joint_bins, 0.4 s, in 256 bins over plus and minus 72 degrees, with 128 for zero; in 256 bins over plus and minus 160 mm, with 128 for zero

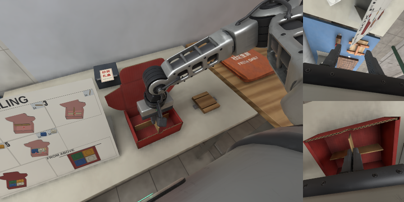R joints 88 44 -117 120 -107 67 -98, 339 -160 72, 0 -1 -100, 3 100 -1, 2. L joints 132 39 -129 84 -74 97 -55, 485 328 357, -2 34 -94, -100 -4 0, 60. Torso joints 463. Base. Head -26 52. Camera 108 -33 529, 55 -27 -79, -44 -90 0

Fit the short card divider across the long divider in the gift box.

124 126 126 125 124 125 129 0 128 128 128 128 128 128 128 138 128 128 128 128 128 128
